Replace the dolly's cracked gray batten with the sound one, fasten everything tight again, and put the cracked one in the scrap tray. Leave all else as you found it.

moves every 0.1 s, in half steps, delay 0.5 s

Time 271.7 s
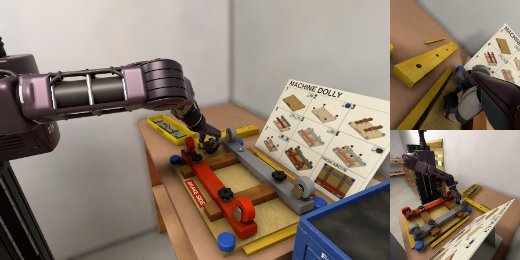C524 R504598425500600500593500538019t513517605i512560605m506537558r492534552l483534547e478523356

R535488441500458500500
R546496447500458500500m500501499r500501499l500501499
R558500466500458500500
R568498486499460498500
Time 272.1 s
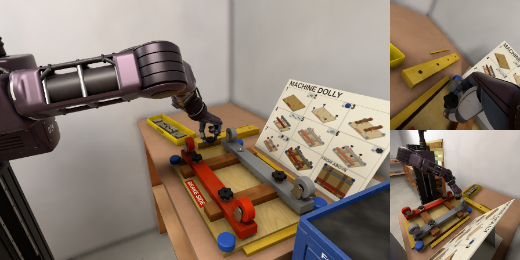C524 R504587425500600500584500554019t512517604i512560605m506537555r492534550l482534545e479514349

R569500500499462498500
R566504508499464498500
R551512510500470500500
R533522508500480500500
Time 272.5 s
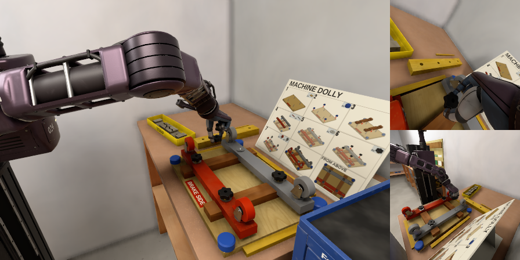C524 R511582414500600500564500577020t512517604i512560605m506537553r491534548l482534543e479511337

R517522504500488500500
R505512502
hold
R499498503499500498500
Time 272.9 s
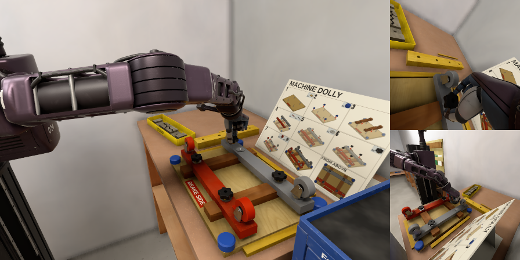C524 R524582413500600500544500590020t512517604i512560605m506538553r492535548l482534543e480520338

hold
hold
hold
hold
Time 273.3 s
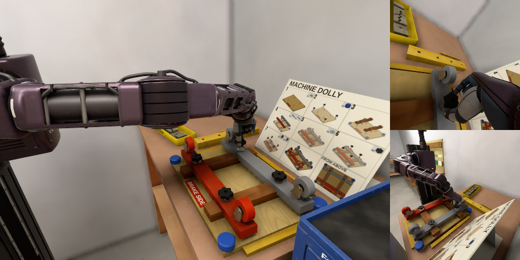C524 R529586414499600500534500594020t512517604i512560605m506538553r492535548l482534543e480527342

R496502500
R494504500
R494508500
R496508500
hold
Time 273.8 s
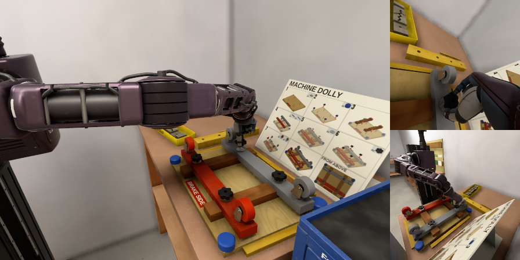C524 R529586414500600500534500594020t512517604i512560605m506538553r492535548l482534543e480527343

R498502501500504500500e501494504
R499500503500528500500e503464501
R497500503500556500500
R496498501499574498500
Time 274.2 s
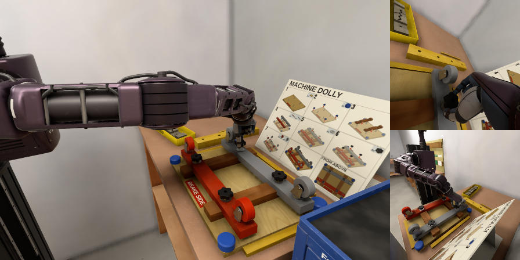C524 R529587414500600500534500594020t512517604i512560605m506538553r492535548l482534543e480528342

R496498500500578500500e495440530
R497498499500578500500e495470526
R498498501502564499500
R498496501502538499500
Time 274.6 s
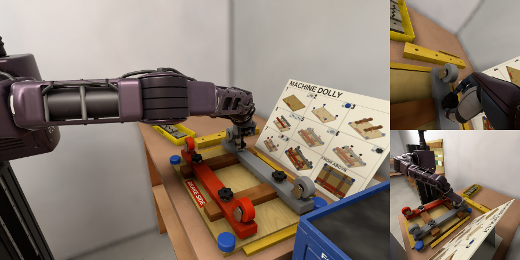C524 R529588414500600500544500590019t512518604i513561605m506538553r492535548l482534543e480526343

hold
hold
hold
R498496501t501506499i501492499e502510495
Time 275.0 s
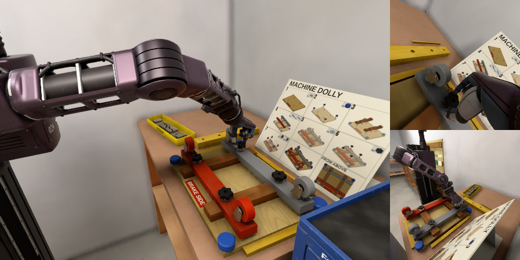C524 R529588414500600499581501559019t511518604i513561606m506538553r492535548l482534543e479515347

Rt499500500i500499500e503514490
R497498497t500498500i500502500
R494500496t500496500i500504500e501508487
R491502495t501490500i500510499m500499502r500500502l500500501e502508488
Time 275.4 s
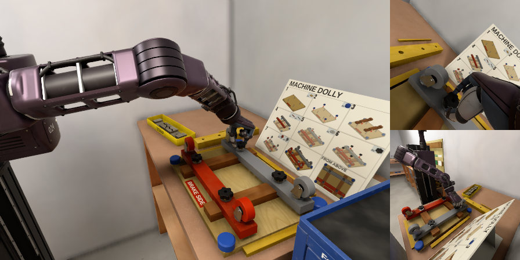C524 R529588414500600500587500550019t511518604i513561606m506538553r492535548l482534543e479514348

R490502496t501488500i500513499m500500505r500499503l500499504
R488500496i500509499m500500505
R490498496t501496500i500503500m499500505r500499505
R495502498m499499504
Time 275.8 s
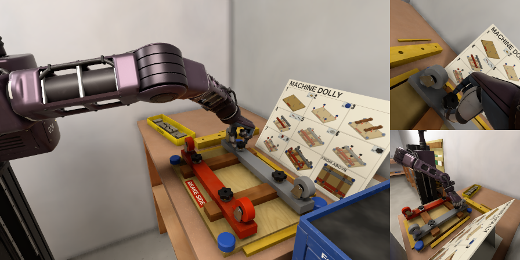C524 R529588414500600500587500550021t511516604i513563606m506538553r492535548l482534543e479516347

R498504494m500499504r500500503l500500501
R490506465i500499500l500500501
R476502434r500500501l500500501
R445500449r500500501l500500501
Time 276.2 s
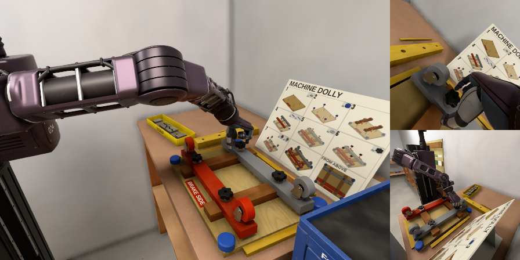C524 R527588413500600500587500550039t512505604i513576605m506538557r492534550l482533546e480517345

R422500494l500500501
R443498553l501500502e500494539
R488498584i501499500
R543500560
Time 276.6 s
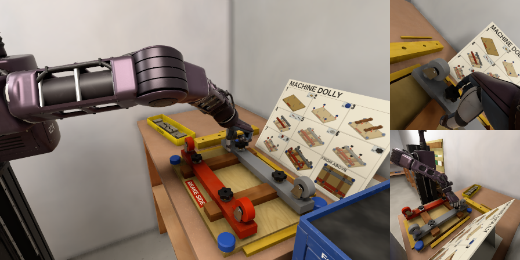C524 R526589409500600500587500550040t513504604i513577605m505537562r492534554l482533548e480517343

R574502512i501506500
R555502450i500504500
R512502418i498505500
R457500440
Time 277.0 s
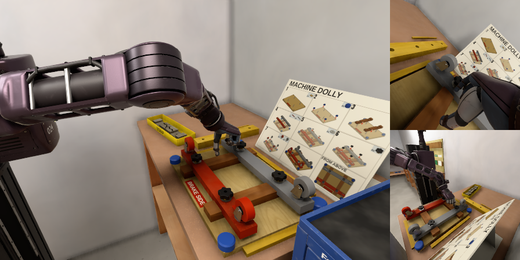C524 R516589408500600501587500549037t513504604i512570605m505537562r492534555l482533549e480515336

R425498491i498494501e498484479
R443498553i499495501
R488500582i501495501
R542502561i502500500
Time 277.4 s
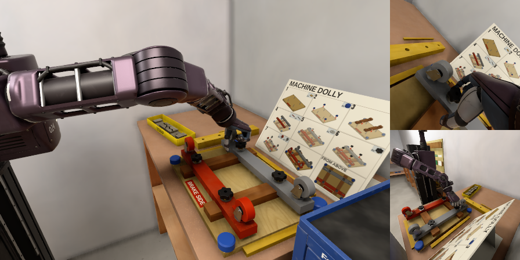C524 R525589412500600500587500550040t513504604i515577605m505537562r492534555l482533550e480517343

R574502512i502505499
R556502452i501506499
R516500416499502498500i499507499e501488437
R458500437i497499500
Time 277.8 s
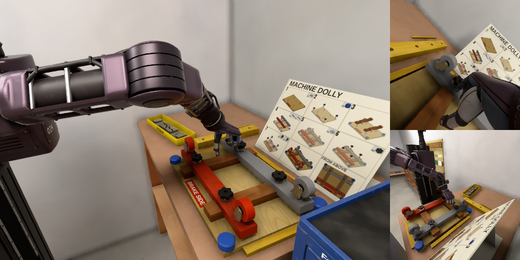C524 R516589408500600501587500549037t513504604i511570606m505537562r492534555l482533550e480515336

R425498489i498494501
R443498553i499495501
R488498584i501495501
R544500562
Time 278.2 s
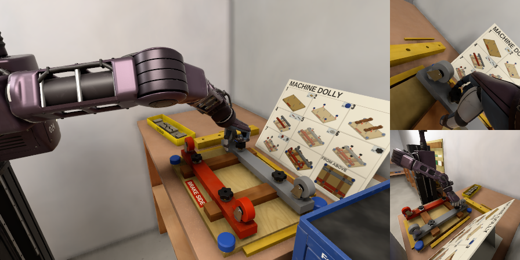C524 R525589412500600500586500550040t513504604i516577605m505537562r492534555l482533550e480517343

R574502512i501505500
R555502450i500505499e502502471
R514500417i498506499e501488437
R458500439
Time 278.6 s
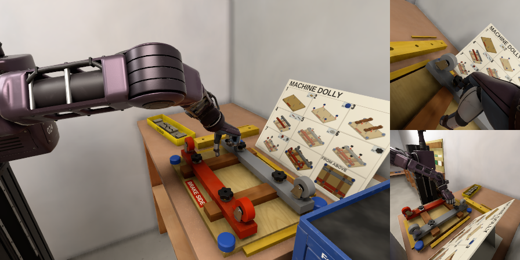C524 R516589406501600501587499549038t513504604i511574605m505537562r492534555l482533550e480515336

R425498491i498494501
R443498553i499495501
R488500584i501496501
R543502560i502500500
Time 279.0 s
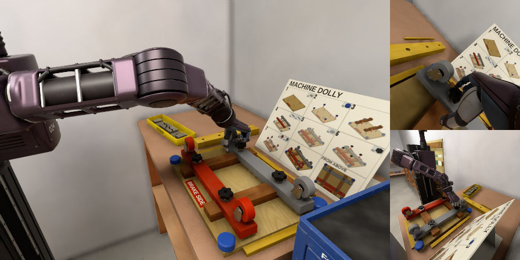C524 R525590410500600500587500550041t513504604i514580605m505537562r492534555l482533550e480518343

R578502516i502506499e499512535
R566500489i501506499
R536498483i498507499
R507498495i498502500
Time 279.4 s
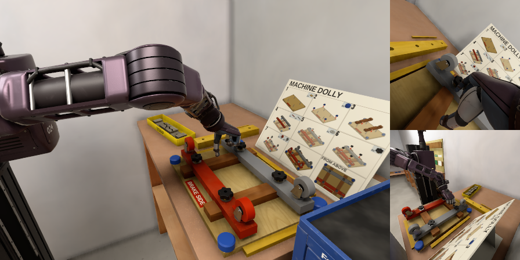C524 R516589408501600500587499549037t513504604i511570606m505537562r492534555l482533550e480516336

Ri499500500
hold
Ri500499500
hold
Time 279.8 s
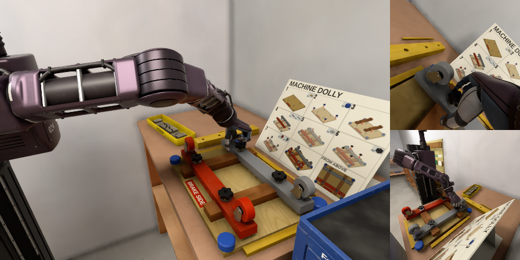C524 R526590413500600500587500550038t513504604i514574605m505537562r492534555l482533550e480518345

hold
R488498464
R474498435
R444498447
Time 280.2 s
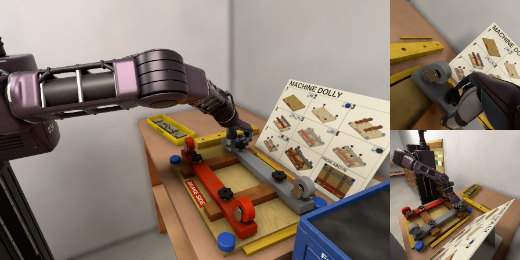C524 R527590412500600500587500550039t513504604i513575605m505537562r492534555l482533550e480518345

R423498496i500495501
R443498553
R486500583i502497501e500506571
R542502561e499512563
R572502512i502506500e500510532
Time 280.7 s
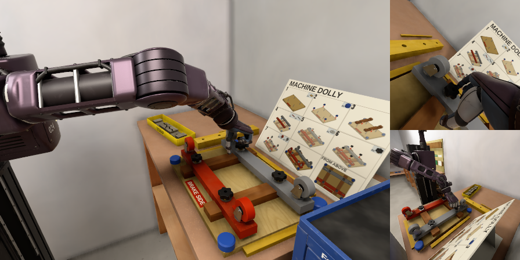C524 R526590409500600500587500550040t513504604i513577605m505537562r492534555l482533550e480517339

R554500451i500504500
R512498418i499505499
R457498440i497499499
R424498492i498493500
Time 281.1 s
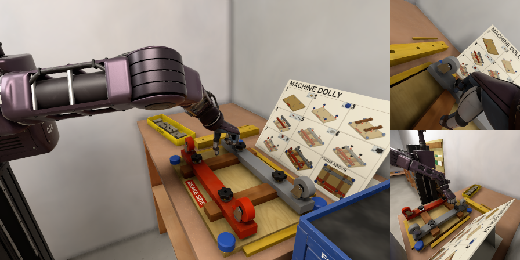C524 R516589411500600500587499549036t513504604i512568606m505537562r492534555l482533550e480517340

R442498553i499494501
R485500586i502494501
R542500563e500512565
R575502511i501504500e499508530
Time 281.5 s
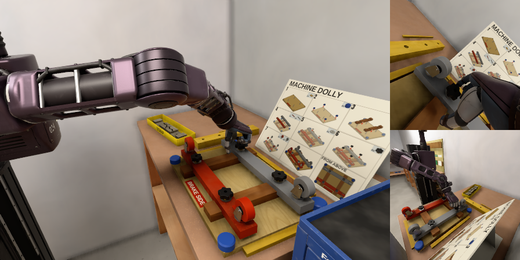C524 R525590407500600500587500550042t513504604i514582605m505537562r492534555l482533550e480517339

R555500450i500503500
R518500415i498505500
R491498428
Ri499494500
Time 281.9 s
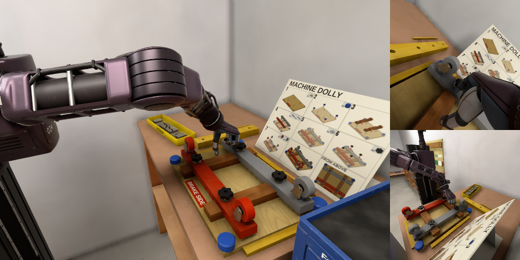C524 R516590408501600500587499549037t513504604i511570605m505537562r492534555l482533550e480517340

hold
Ri500499500
hold
hold
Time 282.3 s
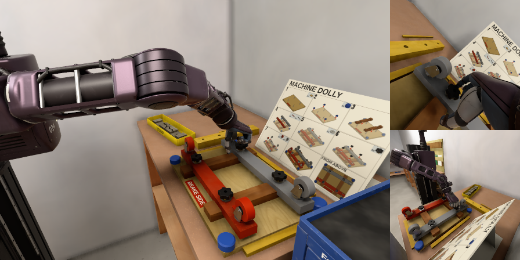C524 R526590407500600500587500550041t513504604i513580605m505537562r492534555l482533550e480517339

hold
R497498499
hold
hold
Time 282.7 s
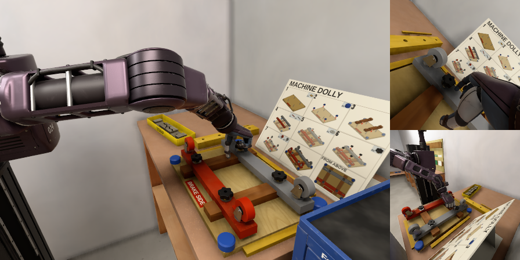C524 R524590403500600500587500550039t513504604i512574605m505537562r492534555l482533550e480517335

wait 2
R493500503
R488498503
R484498504
R486498503
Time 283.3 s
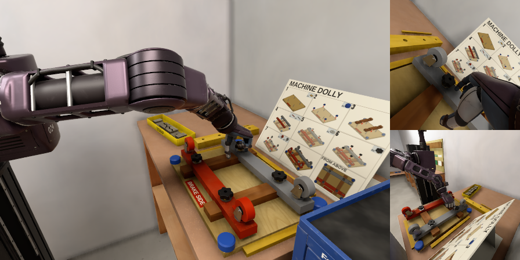C524 R525590402500600500587500550038t513504604i512574605m505537562r492534555l482533550e480517334

R485498506
R485498506
R485498506
R483500507i501500500
R484500509
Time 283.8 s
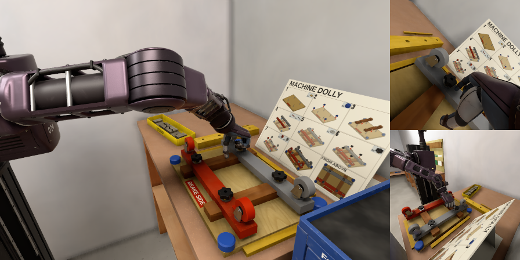C524 R523590403500600500587500550038t513504604i512574605m505537562r492534555l482533550e480517334

R484500509
R485498510i502501500
R484498513
R486500514i503502500
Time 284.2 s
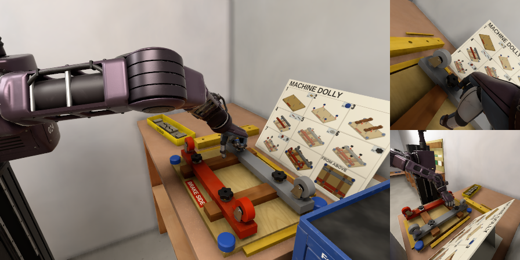C524 R521590403500600500587500549038t513504604i511574605m505537562r492534555l482533550e480517334

R486500514
R488500513
R491500516i503504500
R494500517i502505500
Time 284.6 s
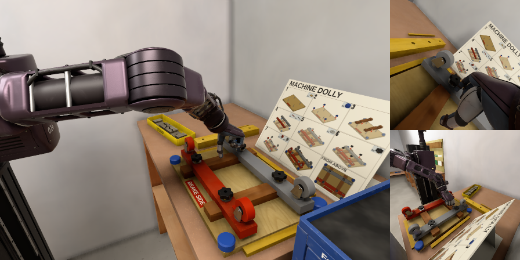C524 R519590404500600500587500549038t513504604i511573605m505537562r492534555l482533550e480517334

R494500517
R496500517i501507500e500494515
R501500514
R503498514i499505500
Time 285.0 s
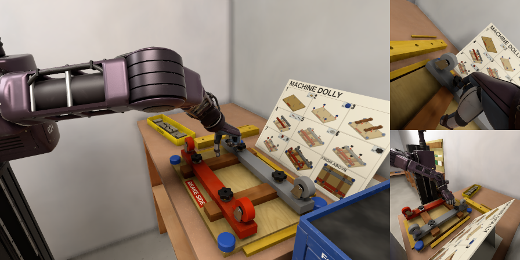C524 R517590406500600500587500549037t513504604i513572605m505537562r492534555l482533550e480517335

R505498513
R506500515i499507499
R508500514i499508499
R510500513
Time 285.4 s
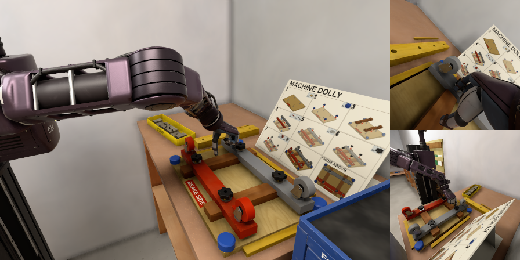C524 R515590409500600500587500550038t513504604i514574606m505537562r492534555l482533550e480517337

R511500511i499511498
R513500510i499512498
R498500501i499512498
Ri498509498
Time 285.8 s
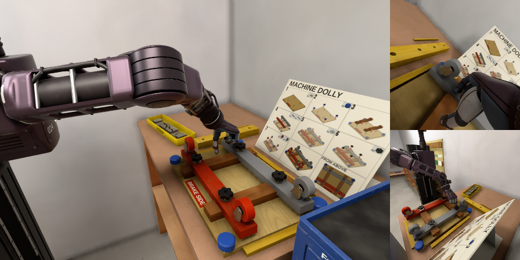C524 R516590411500600500587500550036t513504604i513570606m505537562r492534555l482533550e480516340

hold
Ri498503499
Ri497501500
Ri497500500
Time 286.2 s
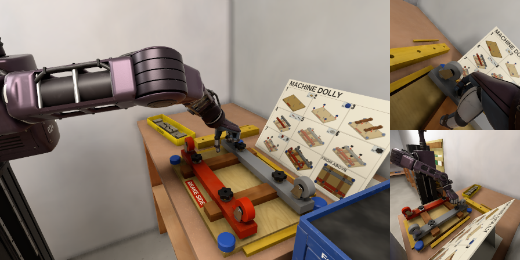C524 R518590413500600500587500550039t513504604i514575605m505537562r492534555l482533550e480517342

R500498500i497499500
R493496505i497498500
R493496509i498497500
R505494517i498497500
R523496521i501497500
R539498517
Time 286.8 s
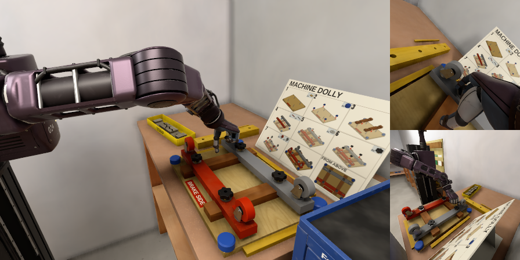C524 R517590413500600500586500550041t513504604i513580605m505537562r492534555l482533550e480517341

R545500504
R546498490500500500500
R541496484
R529496491
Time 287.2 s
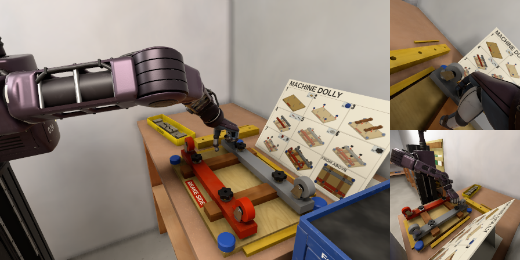C524 R517589415500600500587500550040t513504604i511577605m505537562r492534555l482533550e480517343

R515498500500494500500
R504500505500468500500
R499500503500440500500
R499498498499430498500
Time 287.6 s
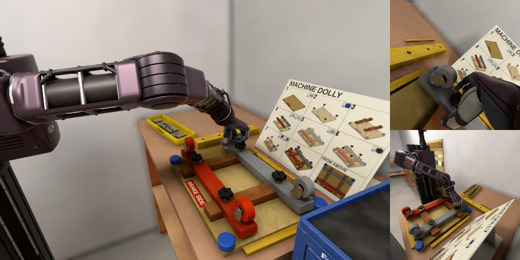C524 R525590415500600500587500550039t513504604i512575605m505537562r492534555l482533550e480519346

R500496500501452497500e501516487
R498498501499476498500
R496498501500494500500
hold
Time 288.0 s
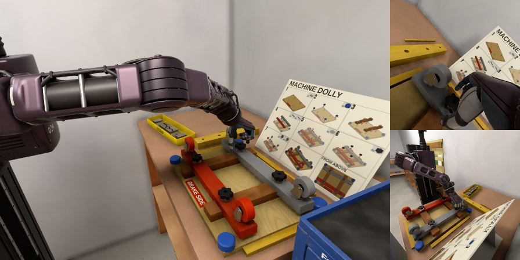C524 R529589414499600500580501560039t513504604i512575605m505537562r492534555l482533550e480521346

hold
hold
hold
hold
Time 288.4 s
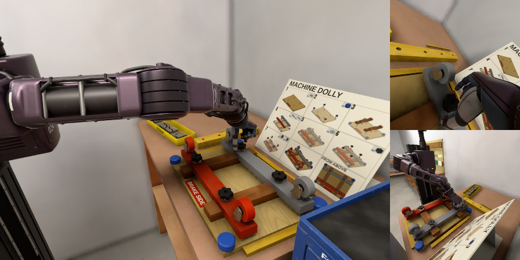C524 R529589414500600500560500580039t513504604i512575605m505537562r492534555l482533550e480524343

hold
R497500503
hold
R497500503
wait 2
Ri501497500
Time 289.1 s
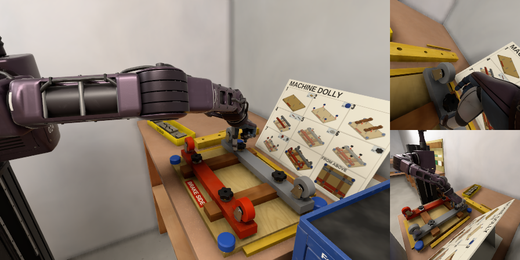C524 R529589414500600500561500580039t513504604i512575605m505537562r492534555l482533550e480524343

Rt500504500i501493500
Ri500493500
Rt500504500i500494500
Rt500504500i500495500
Rt500504500i500495500
Rt500504500i500496500
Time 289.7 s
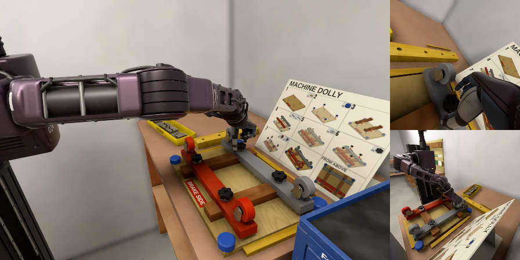C524 R529589414500600500561500580039t513504604i512574605m505537562r492534555l482533550e480524343

Rt500504500i500496500
Rt500504500i500496500
Rt500504500
Rt500499500i500497500
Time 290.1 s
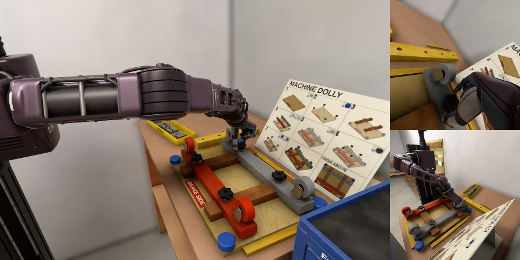C524 R529589415500600500561500580030t513509604i513566605m505537562r492534555l482533550e480524343

Rt500501500i500499500
Rt501511498i501491498m500500499r500500499l500500499
Rt501519496i502483496m500500497r500500497l500500498
Rt502523495i503480494
